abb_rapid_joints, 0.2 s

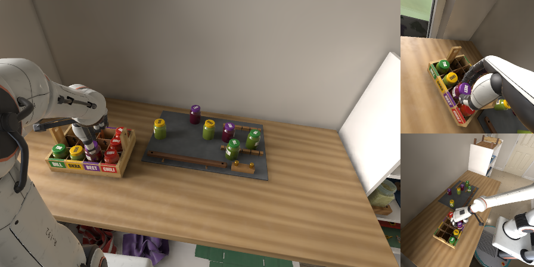R joints -16 -4 133 29 21 -50, 510 189 133, 1 1 -100, 85 52 1, 34, tips 21 37 177, 34 92 178, 9 93 178, -14 61 79, -31 59 72. Torso joints 521. Base. Camera -43 -206 743, 74 2 -67, 9 -99 7
MoveAbsJ [-15.7,-4.3,132.7,28.9,20.7,-50.3], vmax, fine, tool0;
g_MoveTo 34.3;
Set_thumb [21.1,37.1,176.5];
Set_index [34.1,92.1,178.5];
Set_middle [9.1,93.4,177.8];
Set_ring [-14.2,61.1,79.4];
Set_little [-30.9,58.9,72.1];
Set_torso [521.3];
Set_base [0.0,0.0,0.0];

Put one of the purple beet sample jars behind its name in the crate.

MoveAbsJ [-15.7,-1.7,134.3,39.2,16.7,-58.8], vmax, fine, tool0;
g_MoveTo 19.7;
Set_thumb [24.0,64.8,168.6];
Set_index [31.8,77.7,174.3];
Set_middle [8.6,81.3,173.5];
Set_ring [-14.6,60.8,79.4];
Set_little [-30.3,58.9,72.1];
Set_base [-0.1,0.0,0.0];
